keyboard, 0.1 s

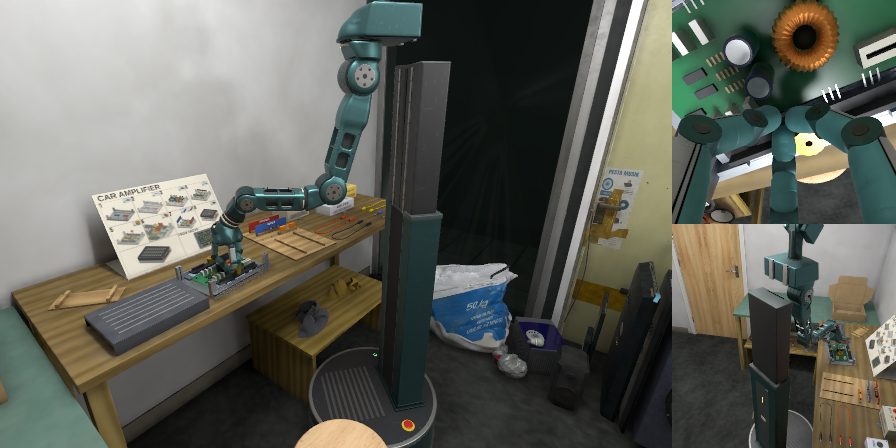R -345 534 1015, -1 100 0, 100 1 3, 4, tips 0 -12 152, 9 5 151, -8 4 151. Base. Camera 1422, 0 35 94, 100 0 0

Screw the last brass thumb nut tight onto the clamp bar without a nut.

> z7 middle -1 0 0
